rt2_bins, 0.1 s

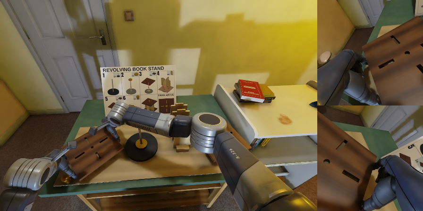R 576 194 51, 1 0 -100, 76 65 0, 61, tips 13 -5 124, 14 99 125, 6 44 74, -10 40 66, -21 39 60. L 422 335 51, 14 -16 -98, -75 -66 0, 62, tips 13 6 124, 14 -98 126, 6 -44 74, -10 -40 66, -22 -39 60. Base. Camera 118 -4 606, 76 -5 -64, -7 -100 0

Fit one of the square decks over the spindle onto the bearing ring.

0 128 128 128 128 128 128 93 128 128 128 128 128 128 128 128 128 128 128 128 128 128 128 128 128 128 128 128 128 94 128 128 128 128 128 128 128 128 128 128 128 128 128 128 128 128 128 128
